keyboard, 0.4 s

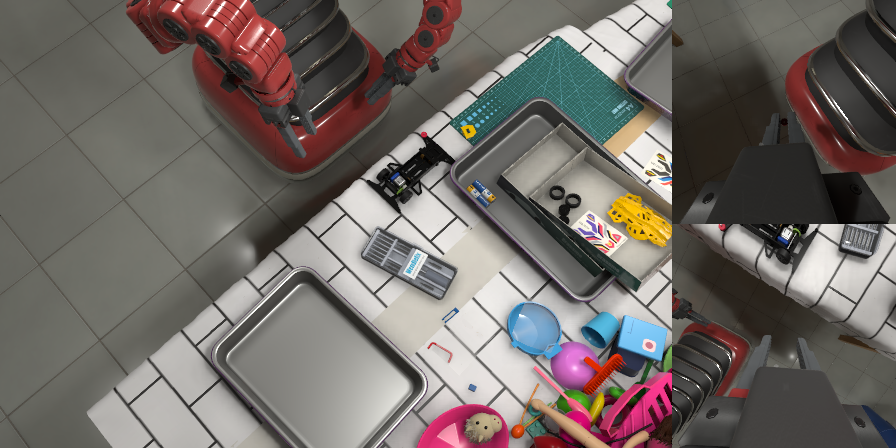R -70 1043 576, 25 96 -10, -37 0 -93, 38. L 66 1464 929, -58 79 -20, -32 0 95, 10. Camera 1861, -1 93 37, 100 2 0

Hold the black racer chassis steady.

L> d18 r55 s31 q14 l1 x3
